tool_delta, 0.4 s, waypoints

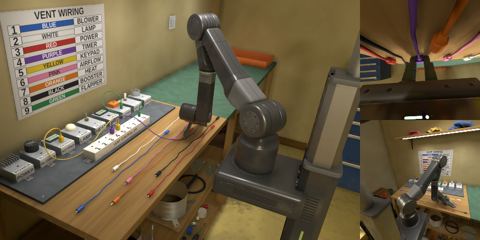R 153 678 1387, 34 57 75, -91 0 42, 15. Base. Camera 695, 3 43 90, 100 -7 0

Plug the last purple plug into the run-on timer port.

R417561400501536500485 B500500500
